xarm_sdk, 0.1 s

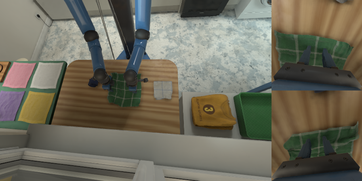R 515 -38 171, 0 0 -100, -100 0 0, 40. L 520 145 171, 0 0 -100, 100 2 0, 40. Base. Camera 812 276 1028, -31 -14 -94, -8 99 -12
right.set_servo_cartesian([514.5, -38.4, 170.6, -179.8, -0.3, -90.0])
right.set_gripper_position(360)
left.set_servo_cartesian([520.4, 144.9, 170.7, 180.0, -0.1, 91.0])
left.set_gripper_position(362)
base.move(0.0, 0.0, 0.0)

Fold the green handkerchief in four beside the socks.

right.set_servo_cartesian([513.4, -41.9, 173.0, -179.7, 0.8, -91.0])
left.set_servo_cartesian([522.7, 140.2, 171.2, 180.0, -0.1, 95.6])
base.move(0.1, 0.2, 0.0)
